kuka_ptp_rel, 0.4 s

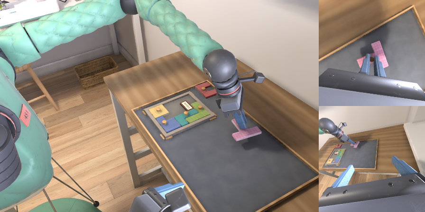R joints 82 128 -70 138 -65 37 -9, 433 -571 1000, 80 28 -52, 30 -95 -6, 110. L joints 99 6 -97 94 -97 69 51, 736 -282 835, 28 -23 -93, -63 -78 0, 13. Torso joints 453. Camera 297 -813 1460, 25 74 -63, 91 -40 -9

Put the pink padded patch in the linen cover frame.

R: PTP_REL {A1 0.04, A2 -0.03, A3 -0.12, A4 -0.10, A5 0.07, A6 0.00, A7 -0.13}
L: PTP_REL {A1 1.70, A2 9.14, A3 -0.12, A4 14.31, A5 -2.02, A6 2.06, A7 8.99}
L: GRIP(0.3)
